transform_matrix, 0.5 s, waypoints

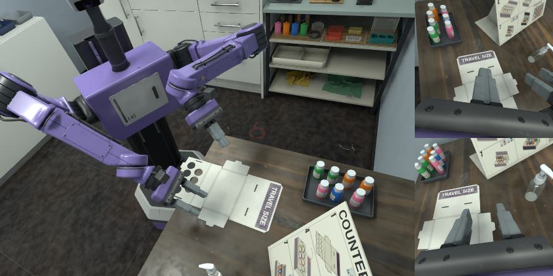R 586 -59 127, 67 45 -59, 52 -85 -5, 46. L 519 95 206, 76 6 -65, 8 -100 0, 0. Base. Camera 943 -143 777, -61 28 -74, 57 81 -17
right matrix: 0.527 0.525 0.669 0.586 0.278 -0.850 0.448 -0.059 0.803 -0.050 -0.593 0.127; gripper: 0.046
left matrix: 0.651 0.077 0.755 0.519 0.049 -0.997 0.059 0.095 0.758 -0.001 -0.652 0.206; gripper: 0.000
base: 0.000 0.000 0.000

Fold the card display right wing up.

right matrix: 0.573 0.484 0.661 0.593 0.260 -0.872 0.414 -0.049 0.778 -0.065 -0.625 0.066
left matrix: 0.651 0.073 0.755 0.518 0.048 -0.997 0.056 0.095 0.757 0.000 -0.653 0.076
